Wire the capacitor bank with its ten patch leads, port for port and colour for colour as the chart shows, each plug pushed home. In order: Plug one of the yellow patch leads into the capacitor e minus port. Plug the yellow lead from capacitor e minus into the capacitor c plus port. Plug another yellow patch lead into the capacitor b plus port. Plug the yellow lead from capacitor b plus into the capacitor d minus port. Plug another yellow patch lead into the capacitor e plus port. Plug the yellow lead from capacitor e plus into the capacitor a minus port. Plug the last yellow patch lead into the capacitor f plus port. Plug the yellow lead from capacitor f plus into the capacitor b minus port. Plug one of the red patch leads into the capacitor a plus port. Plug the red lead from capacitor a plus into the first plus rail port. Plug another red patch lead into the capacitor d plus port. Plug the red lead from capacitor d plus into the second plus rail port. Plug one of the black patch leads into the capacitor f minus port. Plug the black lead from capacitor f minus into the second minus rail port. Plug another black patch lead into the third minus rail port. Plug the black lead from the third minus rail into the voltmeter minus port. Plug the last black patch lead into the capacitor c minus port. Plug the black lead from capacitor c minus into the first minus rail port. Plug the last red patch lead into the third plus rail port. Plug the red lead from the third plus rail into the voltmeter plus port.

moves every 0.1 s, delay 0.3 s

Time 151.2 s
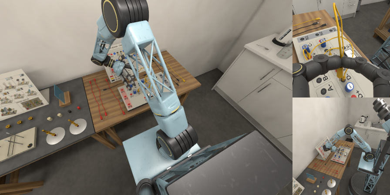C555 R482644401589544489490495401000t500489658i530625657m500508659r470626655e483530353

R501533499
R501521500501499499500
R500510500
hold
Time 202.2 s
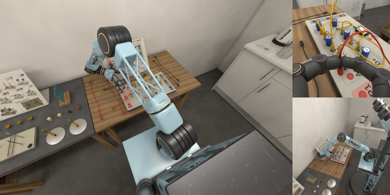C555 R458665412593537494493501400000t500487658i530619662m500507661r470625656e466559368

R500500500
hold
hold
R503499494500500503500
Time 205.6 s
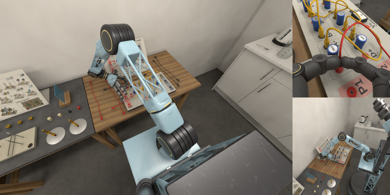C555 R460676405586550491493493400000t500487658i530619662m500508660r470625656e469558370

R500508497
R500508498
R500508500
hold
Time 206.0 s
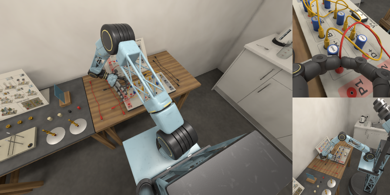C555 R460676405586550491494493400000t500487657i530619662m500508660r470625656e469558370

hold
hold
hold
R501506500t500498501i500503497m500506501r500500499
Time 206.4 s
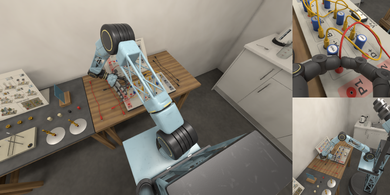C555 R460676405586550491494493400000t500487657i530619662m500508660r470625656e468558370

R501504500t500494501m500511501
R501501500t500489502i500503497m500516501
R501497501t500485502i500507494m500517500r500502498
R500495501t500488501m500507500r500503497
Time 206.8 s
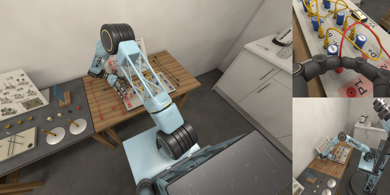C555 R460677404586550491494493400003t500485657i530618663m500511659r470622659e469557369

R499495500t500496499m500501500r500503497
R495494500t500501499r500503497
R490491501m500498500r500503497
R481485502500500501500r500503497
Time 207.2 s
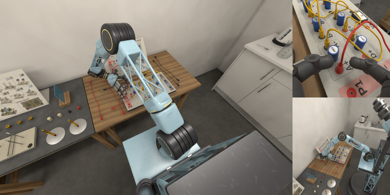C555 R460675405586550491494493400029t500473659i530623659m500525660r470620661e469557369

R477479502500500502500r500503497
R482471501500500505500r500506494
R490465499501500510500r500507494
R495460494501500515500
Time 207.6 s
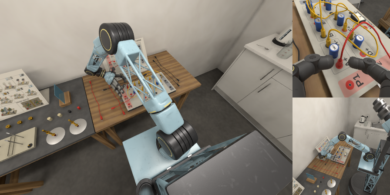C555 R454670405585551491494493400025t500475658i530625657m500523660r470618663e468556368

R495459488501500519500r500504497
R492468480500499523500r500503497
R488479470500499526500
R485492460500499528500
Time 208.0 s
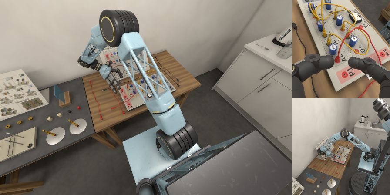C555 R449654403574567492496493400024t500475658i530625657m500523660r470623658e478539360

R482508452500498530500
R483520449499498531500
R485529450498498530500
R487534453497498529500
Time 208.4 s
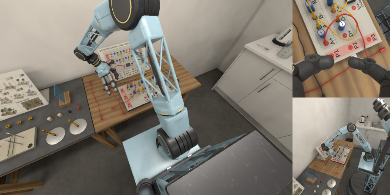C555 R443650390548588494500494400024t500475658i530625657m500523660r470625657e491524351

R490536458497497528500
R495536464497497527500
R500529474497498522500
R502520484497499516500
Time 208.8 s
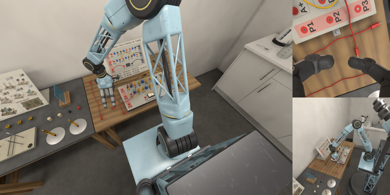C555 R436662370510599494506494400024t500475658i530625657m500523660r470625657e504513341

R502511492498499509500
R501505497
R500501499499500502500
R500500500
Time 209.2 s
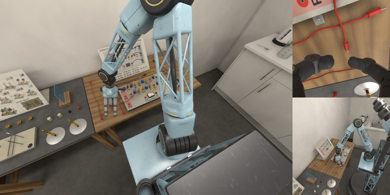C555 R435673360483598492511493401024t500475658i530625657m500523660r470625657e513513344

hold
R500501500
R501505499m500499500
R504512498500499500500t500504498i500498501m500493497r500497503
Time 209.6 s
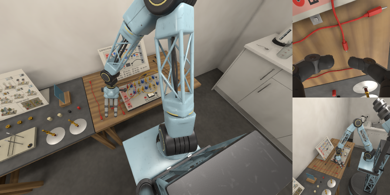C555 R435673360481598491511493401024t500475658i530625657m500523660r470625657e515513345

R506521496500498500500t500502500i500500499m500498500r500500501
R508529494500498500500t500503499i500500499m500496499r500498501
R507531495500498500500t500499501m500502502r500501499
R504528497t500499500m500499500r500501499
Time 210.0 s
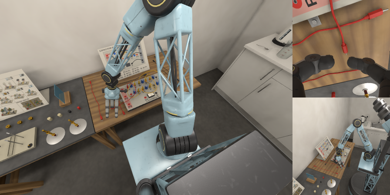C555 R436678359481598490513493401019t500477657i530621660m500519658r470624658e514515348

R502521500t500500501i500503497m500502501
R501514500t500501500i500503497r500504496
R500507500i500506495
hold
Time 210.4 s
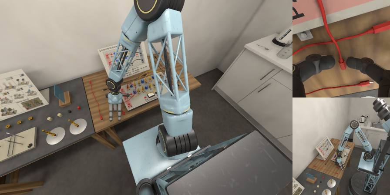C555 R438690358481598490515492401019t500477658i530619662m500519660r470622660e508521354

R500503499
Rt500500502r500504496
Rm500499500r500503497
Rt500503501m500496500
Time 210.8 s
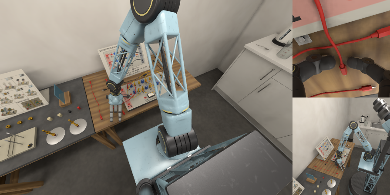C555 R438691358481598491514493401019t500478656i530623658m500520660r470622659e506522355

Rt500504501m500495500
Rm500495500
Rm500495500
Rt500502501m500495500
